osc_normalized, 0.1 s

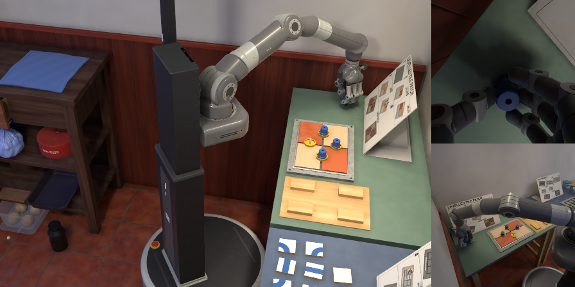R 776 143 33, 0 0 -100, 8 -100 0, 23, tips 0 -19 174, 30 15 175, 0 27 179, -30 15 175. Base. Camera -595 -1475 1390, 31 71 -63, 92 -40 1

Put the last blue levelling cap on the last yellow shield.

[-0.001, -0.002, 0.045, 0.000, 0.000, 0.000, 0.90, 0.000, -0.012, 0.009, 0.000, 0.000, 0.000, 0.000, -0.013, -0.003, 0.000, 0.000, 0.000, 0.000, 0.000, 0.000]
